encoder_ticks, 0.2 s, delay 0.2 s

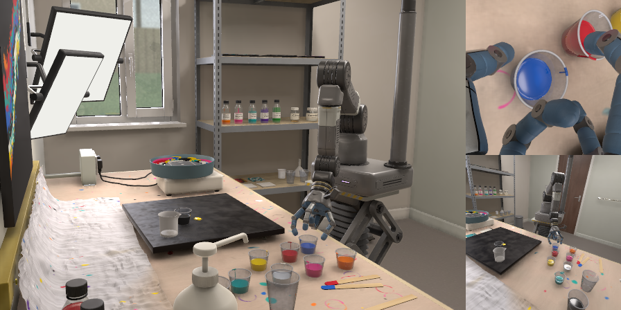R joints -27 51 130 0 -42 90, 394 190 52, 59 30 -75, 45 -89 0, 66, tips 0 -40 123, 50 0 123, 0 40 123, 17 0 79. Torso joints 236. Camera 1274 1050 487, -57 -80 -17, -81 58 0
1743,2625,3525,2048,1565,3074,66,0,-40,123,50,0,123,0,40,123,17,0,79,236

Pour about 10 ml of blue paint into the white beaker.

1742,2666,3502,2048,1547,3074,67,0,-40,123,50,0,123,0,41,123,17,0,80,236
